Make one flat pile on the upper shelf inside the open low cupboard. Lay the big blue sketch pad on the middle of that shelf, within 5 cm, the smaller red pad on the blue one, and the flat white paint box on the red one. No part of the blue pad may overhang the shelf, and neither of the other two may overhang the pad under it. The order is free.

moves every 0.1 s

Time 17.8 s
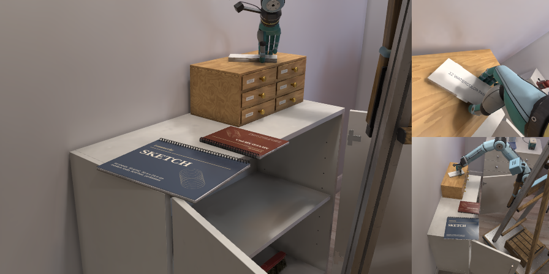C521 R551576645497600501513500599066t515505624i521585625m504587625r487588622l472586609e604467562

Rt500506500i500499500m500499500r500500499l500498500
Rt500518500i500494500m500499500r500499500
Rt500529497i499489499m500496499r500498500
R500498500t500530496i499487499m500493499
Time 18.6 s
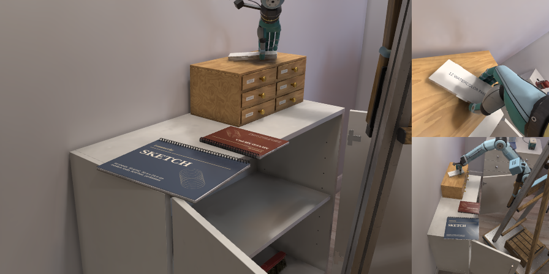C521 R550573645497600501513500599063t516508625i521585625m504587625r488588622l472583609e606466561

R501474499
R501479499
R501487499
hold
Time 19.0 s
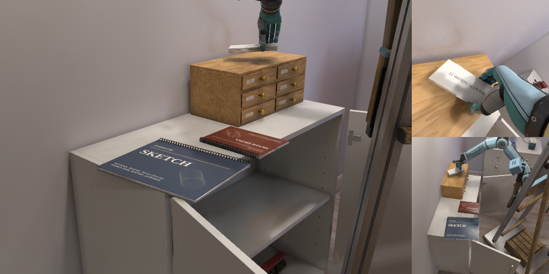C521 R551567645497600501513500599063t516508625i521585625m504587625r488588622l472583609e609463560

R500496499
hold
hold
hold
R500498494500501501500e502498500
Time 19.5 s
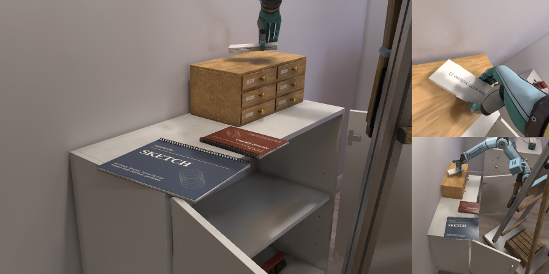C521 R550566645497600501513500599063t516508625i521585625m504587625r488588622l472583609e609463560

R498498487500502501500
R495497474500503501500
R492497461500504500500t499528496m501491499
R489497448500506500500
